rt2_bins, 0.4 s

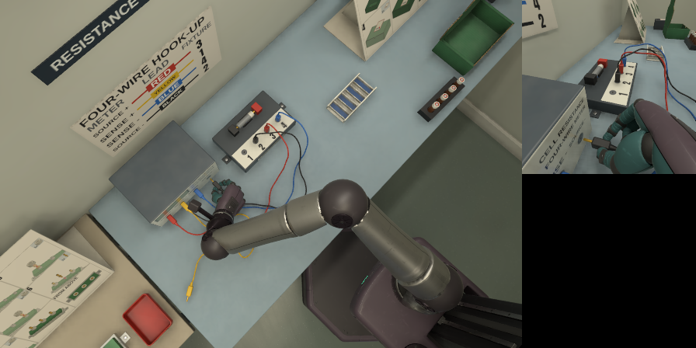R 640 181 46, 59 -1 -81, -2 -100 0, 3, tips 16 34 124, 16 59 125, 7 45 63, -10 43 56, -22 41 51. Base. Camera 406 242 1160, 15 -16 -98, -72 -69 0

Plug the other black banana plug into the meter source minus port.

0 134 128 128 128 128 128 255 128 128 128 128 128 128 128 128 128 128 128 128 128 128 128 128 128 128
